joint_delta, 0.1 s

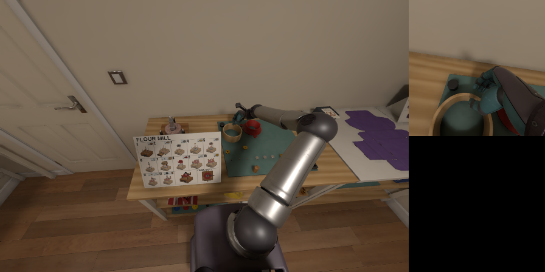R joints 45 62 43 75 -24 22 13, 706 -117 87, 4 43 -90, 96 -25 -8, 23, tips 15 28 124, 21 66 125, 4 66 125, -12 67 121, -28 69 109. Torso joints 726. Base. Camera 20 146 758, 65 -5 -76, -8 -100 0

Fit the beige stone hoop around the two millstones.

R498515495503487483507501t500500500i500500500r500500500l500501500 B500500500
